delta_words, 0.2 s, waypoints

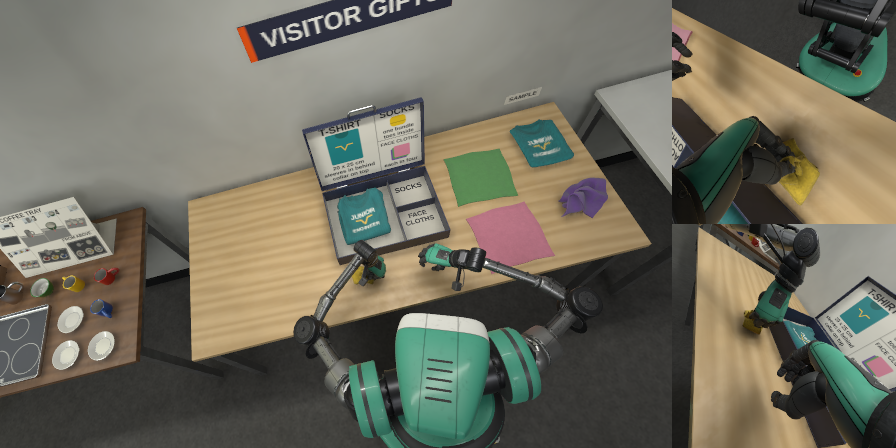R 128 1365 524, -18 98 10, -86 -20 47, 23, tips 15 28 124, 21 66 125, 4 66 126, -13 66 122, -28 68 109. L -106 1426 520, -51 86 9, -85 -52 13, 0, tips 15 -37 126, 23 -50 126, 4 -50 125, -13 -47 121, -28 -49 109. Base. Camera 2270, -14 87 47, 99 16 0

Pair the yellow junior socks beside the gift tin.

R right 0 tipaway 0t500500500i500501500m500501500r500500500l500500500 L right 4 down 3 near 1 cw 1 tipright 1t504464483i496520491m500508496r500500500l500499500 B500500500
